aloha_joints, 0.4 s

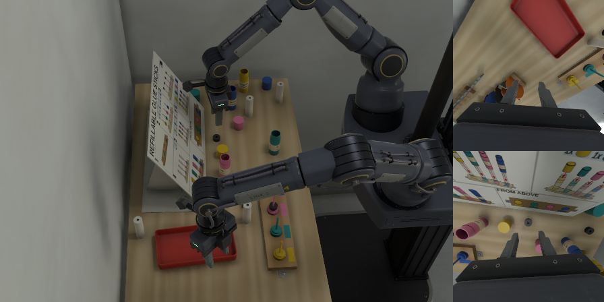R joints -5 50 -4 80 -21 53 5, 558 -187 110, -1 0 -100, 19 -98 0, 42. L joints 10 49 3 57 -29 77 -48, 591 351 182, -9 9 -99, -74 -67 0, 42. Torso joints 557. Base. Camera 636 1059 1430, -6 -64 -77, -100 7 1
[0.183, 0.852, 0.054, 1.003, -0.507, 1.341, -0.830, 0.38, -0.092, 0.865, -0.074, 1.403, -0.372, 0.928, 0.087, 0.38, 0.557, 0.000, 0.000, 0.000]

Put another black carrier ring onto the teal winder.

[0.183, 0.854, 0.054, 1.001, -0.507, 1.342, -0.831, 0.38, -0.085, 0.898, -0.079, 1.404, -0.376, 0.892, 0.092, 0.38, 0.557, 0.000, 0.000, 0.001]
